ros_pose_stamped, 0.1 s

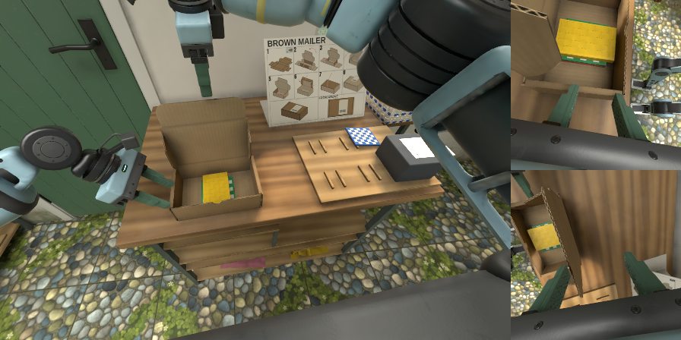R 620 15 284, 20 2 -98, 98 1 20, 75. L 497 150 74, -3 -59 -81, -100 8 -2, 47. Base. Head -10 50. Camera 205 -14 473, 63 -11 -77, -18 -98 0
right_pose: {position: {x: 0.6195, y: 0.0153, z: 0.2841}, orientation: {x: 0.700, y: 0.706, z: 0.081, w: 0.065}}
right_gripper: {position: 0.0753}
left_pose: {position: {x: 0.4969, y: 0.1499, z: 0.0739}, orientation: {x: 0.643, y: -0.700, z: 0.220, w: 0.221}}
left_gripper: {position: 0.0471}
base: {forward: 0.0000, left: 0.0000, turn_left: 0.000}
head: {pan: -0.178, tilt: 0.881}

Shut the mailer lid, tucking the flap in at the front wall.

right_pose: {position: {x: 0.6245, y: 0.0144, z: 0.2711}, orientation: {x: 0.701, y: 0.705, z: 0.080, w: 0.064}}
right_gripper: {position: 0.0695}
left_pose: {position: {x: 0.4963, y: 0.1507, z: 0.0610}, orientation: {x: 0.648, y: -0.698, z: 0.205, w: 0.224}}
left_gripper: {position: 0.0477}
base: {forward: -0.0001, left: -0.0001, turn_left: 0.000}
head: {pan: -0.177, tilt: 0.878}
